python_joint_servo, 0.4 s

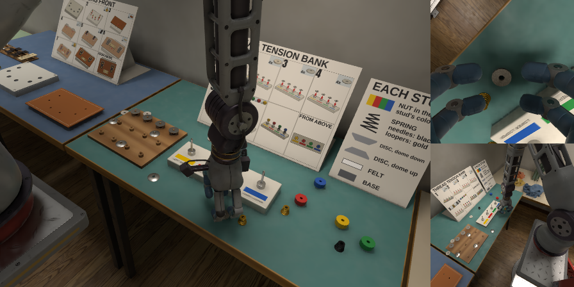R joints 32 47 127 2 6 -82, 522 -217 40, -1 1 -100, 67 74 0, 35, tips 18 -26 131, 18 26 131, -18 25 131, -18 -26 131. Torso joints 573. Base. Camera 120 -429 575, 68 40 -62, 55 -84 6
arm.servo_j([0.556, 0.827, 2.218, 0.040, 0.108, -1.427])
arm.gripper.move(0.035)
arm.move_thumb(0.018, -0.026, 0.131)
arm.move_index(0.018, 0.026, 0.131)
arm.move_middle(-0.018, 0.025, 0.131)
arm.move_ring(-0.018, -0.026, 0.131)
torso.move(0.573)
base.move(0.000, 0.000, 0.000)

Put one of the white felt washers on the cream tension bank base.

arm.servo_j([0.561, 0.844, 2.216, 0.023, 0.085, -1.468])
arm.move_index(0.018, 0.025, 0.131)
arm.move_ring(-0.018, -0.025, 0.131)
